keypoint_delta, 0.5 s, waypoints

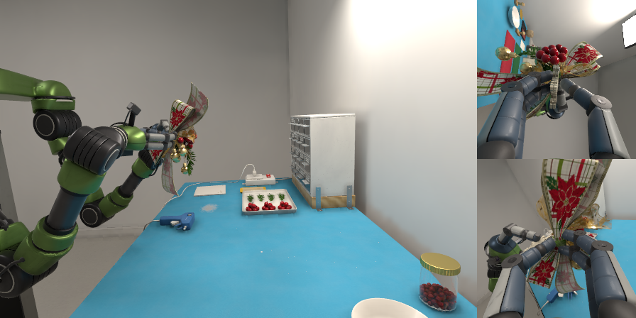R -197 47 714, 62 8 78, 73 31 -61, 4, tips 0 -9 142, 12 16 147, -12 7 144. L -210 53 769, 53 -4 -85, 3 -100 6, 10, tips 0 14 146, 12 -14 147, -12 -13 146. Camera 364, -1 17 99, 100 6 0

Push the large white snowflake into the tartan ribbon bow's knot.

R500500500503501497497498503t500518491i500480491m500488495 L500500500500504500500495500t500500500i500500500m500499501
